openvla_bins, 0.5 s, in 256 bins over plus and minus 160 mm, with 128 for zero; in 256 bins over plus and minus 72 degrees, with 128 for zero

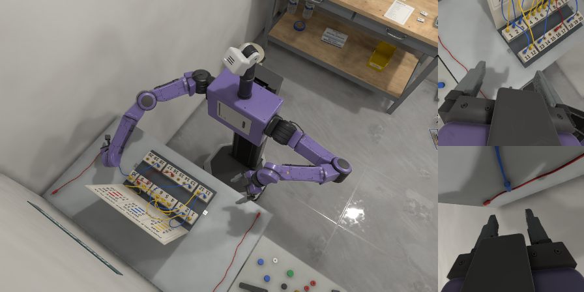R -593 -15 1722, -31 -38 87, -92 35 -18, 54. L 80 202 1406, -64 45 63, -19 -88 44, 94. Base. Camera 2477, 1 -44 -90

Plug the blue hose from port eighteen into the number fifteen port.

128 128 128 129 128 128 148 128 128 128 128 128 128 255 128 128 128
